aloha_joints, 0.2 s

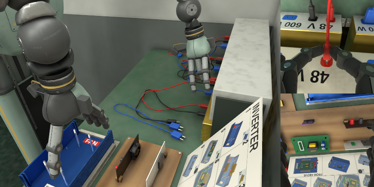R joints 124 50 -125 117 -74 15 62, 474 -282 215, 0 0 -100, 0 100 0, 126, tips 0 -75 145, 23 74 147, 0 74 147, -23 74 147. L joints 103 33 -114 91 -58 -4 55, 662 171 155, 34 -8 -94, 6 100 -6, 7, tips 0 12 143, 23 -78 145, 0 -12 145, -23 -77 145. Torso joints 776. Base. Camera 759 -521 567, -38 73 -57, 91 42 -7
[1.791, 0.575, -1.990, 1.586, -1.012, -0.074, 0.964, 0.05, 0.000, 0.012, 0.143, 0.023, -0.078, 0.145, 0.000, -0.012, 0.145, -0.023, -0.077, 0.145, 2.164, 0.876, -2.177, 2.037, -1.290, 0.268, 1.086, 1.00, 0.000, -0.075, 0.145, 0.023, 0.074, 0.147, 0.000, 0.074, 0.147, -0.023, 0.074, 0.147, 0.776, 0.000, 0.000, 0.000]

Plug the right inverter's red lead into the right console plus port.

[1.790, 0.573, -1.989, 1.580, -1.011, -0.073, 0.961, 0.00, 0.000, -0.017, 0.124, 0.023, -0.078, 0.145, 0.000, 0.032, 0.112, -0.023, -0.077, 0.145, 2.164, 0.876, -2.177, 2.037, -1.289, 0.268, 1.086, 1.00, 0.000, -0.075, 0.145, 0.023, 0.074, 0.147, 0.000, 0.074, 0.147, -0.023, 0.074, 0.147, 0.776, 0.000, 0.000, 0.000]
